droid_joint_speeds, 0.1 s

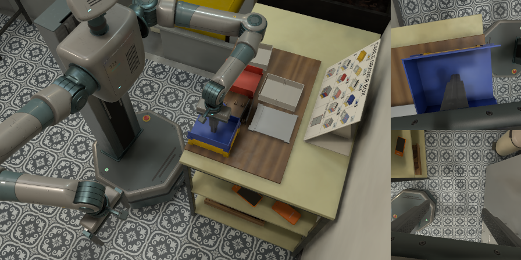R joints -8 114 10 114 113 -82 26, 440 -510 261, 0 0 -100, 0 -100 0, 128. L joints 85 24 -91 116 -96 89 11, 493 43 79, 1 0 -100, -99 -15 -1, 0. Torso joints 665. Base. Camera 881 -627 1439, -29 40 -87, 85 52 -4

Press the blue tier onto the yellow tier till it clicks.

[0.03, -0.01, -0.01, 0.02, 0.00, -0.01, 0.01, 0.00, 0.10, 0.01, 0.08, 0.08, 0.13, 0.07, 0.05, 1.00, 0.000, 0.000, 0.000, 0.00]
